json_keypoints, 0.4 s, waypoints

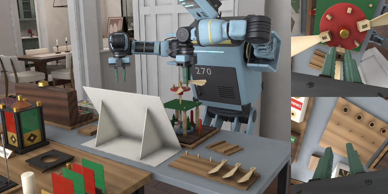R 390 -400 232, 0 0 -100, -61 79 0, 26. L 393 18 265, 0 0 -100, -100 0 0, 14. Base. Camera 1658 789 551, -76 -61 -24, -62 78 -4
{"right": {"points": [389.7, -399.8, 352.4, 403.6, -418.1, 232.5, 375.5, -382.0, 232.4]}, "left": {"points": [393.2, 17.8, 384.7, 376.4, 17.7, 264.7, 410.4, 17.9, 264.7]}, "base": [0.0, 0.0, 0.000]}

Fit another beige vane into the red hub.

{"right": {"points": [389.6, -400.0, 352.6, 403.4, -418.3, 232.6, 375.4, -382.2, 232.6]}, "left": {"points": [393.4, 18.4, 372.2, 383.5, 18.5, 252.2, 403.5, 18.4, 252.2]}, "base": [-0.1, -0.1, 0.000]}
